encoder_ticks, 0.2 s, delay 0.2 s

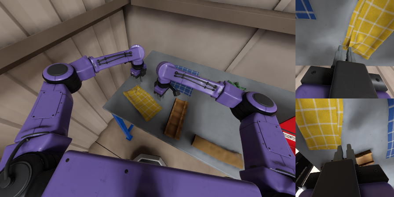R joints 83 20 93 91 -61 -111 46, 492 -14 71, 1 0 -100, 86 -50 1, 14. L joints 94 27 79 71 -54 -98 -47, 604 140 72, 1 -1 -100, -86 51 -1, 14. Torso joints 745. Base. Head 9 56. Camera 120 10 599, 55 8 -83, 15 -99 0
2992,2278,3109,3081,1354,788,2576,14,3117,2350,2943,2857,1437,935,1515,14,745,0,0,2048,2147,2686

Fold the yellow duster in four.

2984,2244,3144,3041,1372,736,2413,14,3157,2436,2921,2985,1449,934,1733,14,746,0,0,2048,2147,2684
